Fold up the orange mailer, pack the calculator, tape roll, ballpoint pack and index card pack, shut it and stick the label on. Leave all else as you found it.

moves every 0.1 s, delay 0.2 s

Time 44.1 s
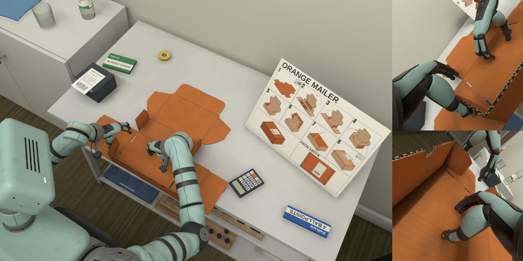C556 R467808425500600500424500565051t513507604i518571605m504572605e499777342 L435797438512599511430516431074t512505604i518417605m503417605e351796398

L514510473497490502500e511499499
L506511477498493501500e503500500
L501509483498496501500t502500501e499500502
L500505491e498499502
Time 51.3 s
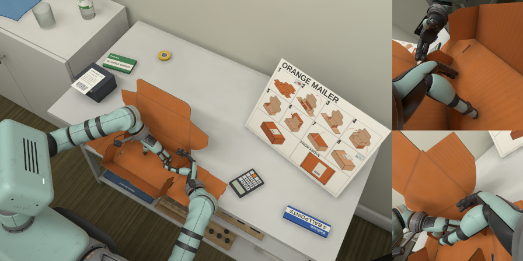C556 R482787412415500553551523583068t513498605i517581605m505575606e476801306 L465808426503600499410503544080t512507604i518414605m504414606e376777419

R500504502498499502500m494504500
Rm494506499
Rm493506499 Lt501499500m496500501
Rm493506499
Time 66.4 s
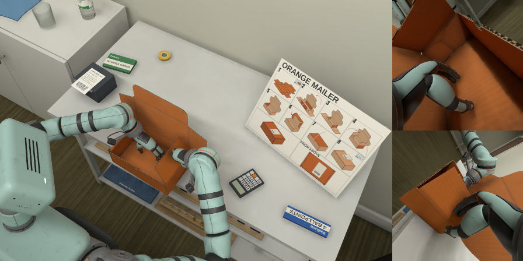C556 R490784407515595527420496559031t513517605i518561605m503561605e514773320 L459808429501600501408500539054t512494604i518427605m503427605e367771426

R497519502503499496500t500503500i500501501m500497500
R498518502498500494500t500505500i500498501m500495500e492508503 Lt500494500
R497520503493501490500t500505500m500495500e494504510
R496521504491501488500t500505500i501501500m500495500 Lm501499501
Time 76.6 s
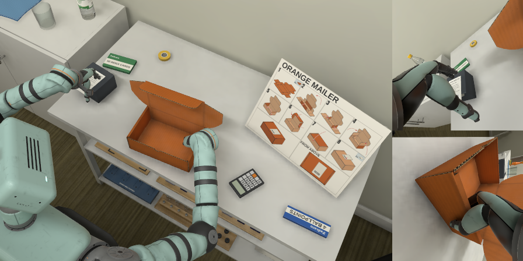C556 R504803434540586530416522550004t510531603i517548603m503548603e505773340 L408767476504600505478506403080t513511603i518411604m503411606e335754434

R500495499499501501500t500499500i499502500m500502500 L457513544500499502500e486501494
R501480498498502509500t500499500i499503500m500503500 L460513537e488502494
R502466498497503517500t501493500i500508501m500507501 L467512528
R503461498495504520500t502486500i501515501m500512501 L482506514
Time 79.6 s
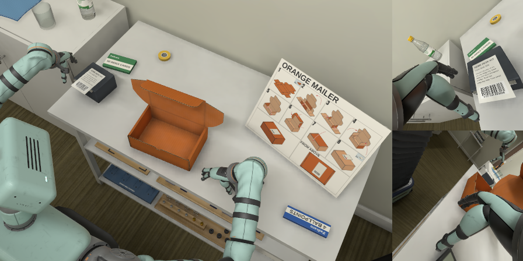C556 R518791391499600501415498552081t513490603i517589604m503589605e521764312 L382776502500600502480502402080t513511603i518411604m503411606e323754430

hold
R499498499
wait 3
B502500499
B511503497
B524506494
L501502503499500500500 B536509490
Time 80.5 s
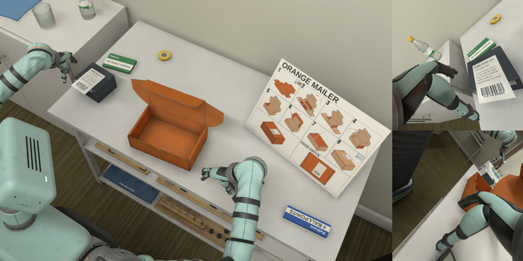C556 R518791391499600501415499552081t513490603i517589604m503589605e522764312 L382776502500600502480502402080t513511603i518411604m503411606e324754430

B545511488
B550512486
L499498500 B550512486
B545511488
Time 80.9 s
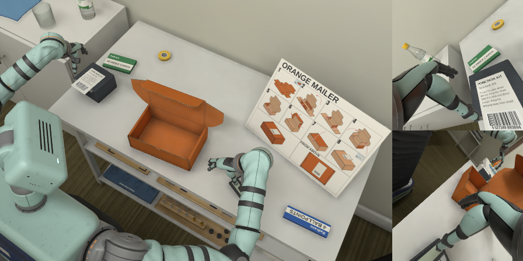C556 R525791402499600501416498555081t513490603i517589604m503589605e526764324 L392776516501600502477502403080t513511603i518411604m503411606e332754447

B536509490
B524506493
hold
hold
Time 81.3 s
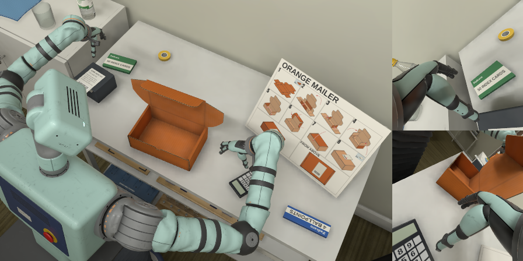C556 R534792417499600500418499558081t513490603i517589604m503589605e532764337 L406777536500600502473502404080t513511603i518411604m503411606e342754468

hold
hold
hold
hold
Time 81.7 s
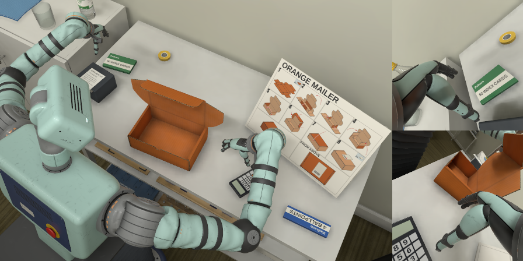C556 R535791417499600501419499558081t513490603i517589604m503589605e533764338 L407775537501600502473502404080t513511603i518411604m503411606e344754470

hold
hold
hold
hold
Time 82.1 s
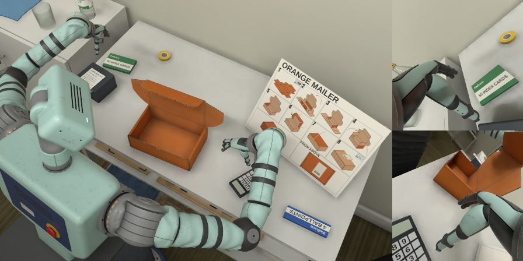C556 R535791418499600501419499558081t513490603i517589604m503589605e533764339 L408776538501600502473502404080t513511603i518411604m503411606e344754471

hold
hold
hold
hold
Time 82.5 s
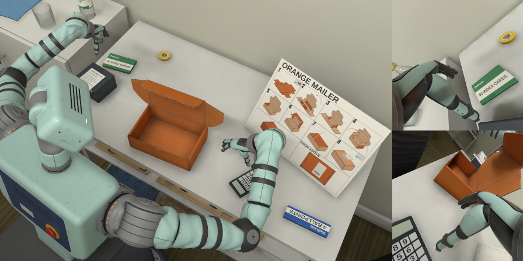C556 R535791417499600501419499558081t513490603i517589604m503589605e533764339 L408776538501600502473502404080t513511603i518411604m503411606e344754470

hold
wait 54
R510495482500511500500 L510495504500502500500
R520493466500522500500 L521496508500503500500
R524503460500525500500 L523511507500503500500
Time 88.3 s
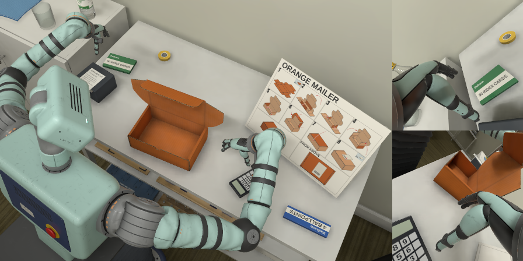C556 R535791417499600501419499558081t513490603i517589604m503589605e533764339 L408776538501600502473502404080t513511603i518411604m503411606e344754470

R523513463500523500500 L519530506501504500500
R513510478500514500500 L514542506501504500500
R503502493500505500500 L509542504500503500500
L504527502500502500500
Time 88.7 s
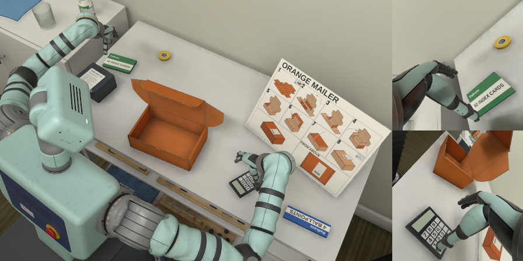C556 R546794401499600501445498584081t513490603i517589604m503589605e531764317 L417784542500600502467502406080t513511603i518411604m503411606e355758472

hold
hold
hold
hold
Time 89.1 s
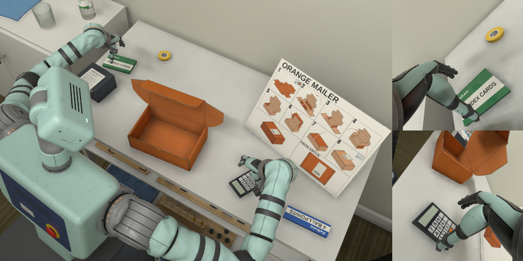C556 R546794401499600501447498585081t513490603i517589604m503589605e531764317 L419794543500600501465501406080t513511603i518411604m503411606e356761471

hold
R499499500 L499500500
R499499501 L498499501
hold
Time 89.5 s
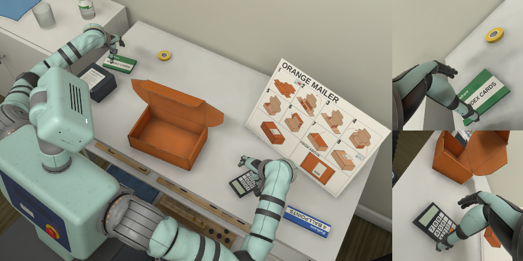C556 R546794400499600501447498585081t513490603i517589604m503589605e531764317 L419794543500600502465501406080t513511603i518411604m503411606e356761471

hold
hold
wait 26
L500515500
L501529500
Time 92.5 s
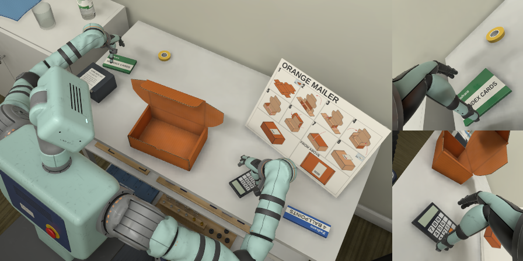C556 R546794401499600501447498585081t513490603i517589604m503589605e531765317 L419794543500600502465501406080t513511603i518411604m503411606e356761471

L501527500
L500519500t500492502i500503501m500503500
L499514499t500490502i500508501m500508500
L499511498t500491501i500512501m500511500
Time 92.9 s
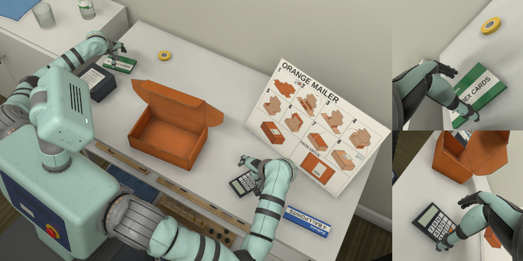C556 R546794401499600501447498585081t513490603i517589604m503589605e531765317 L420805544500600501465501406080t513510603i518412604m503411606e358765469

L499505499t500499500i500510500m500511500
Lt500495501i500501501m500498500
Lt500486502i500502502m500497500
Lt501478502i499506502m500498500
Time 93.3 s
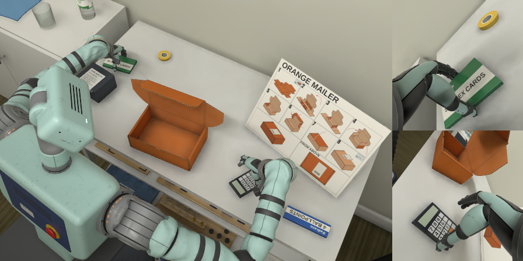C556 R546794401499600501447498585081t513490603i517589604m503589605e531764317 L419809544500600502465502406074t513506604i518420605m503420606e358766468

Lt501482501i499509501m500503500
Lt501485501i499512502m500506501
hold
Lm500506500
Lm500505500
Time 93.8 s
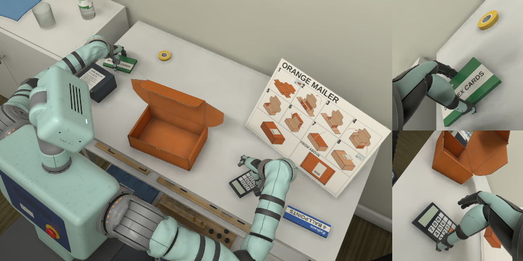C556 R546794401499600501447498585081t513490603i517589604m503589605e531765317 L419809543500600501465501406071t513501605i518417606m503416606e358766468

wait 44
L500488499
L499475498
L493459489500501500500
L487449477499502500500
